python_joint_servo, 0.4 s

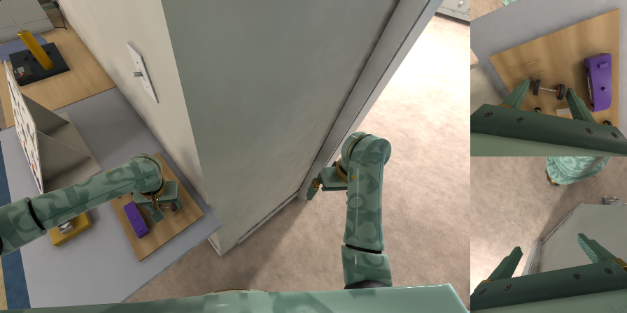R joints 11 -1 11 108 114 152 104, 382 -296 91, 0 0 -100, 0 100 0, 110. L joints 42 39 -71 96 77 -94 88, 396 200 28, 0 0 -100, -8 100 0, 72. Torso joints 393. Base. Camera 121 -4 660, 59 -3 -81, -5 -100 0
right.servo_j([0.196, -0.020, 0.193, 1.888, 1.984, 2.657, 1.822])
right.gripper.move(0.110)
left.servo_j([0.741, 0.673, -1.240, 1.678, 1.341, -1.639, 1.527])
left.gripper.move(0.072)
torso.move(0.393)
base.move(0.000, 0.000, 0.000)

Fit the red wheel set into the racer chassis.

right.servo_j([0.197, -0.022, 0.194, 1.886, 1.985, 2.653, 1.823])
left.servo_j([0.738, 0.672, -1.240, 1.676, 1.337, -1.635, 1.534])
left.gripper.move(0.040)
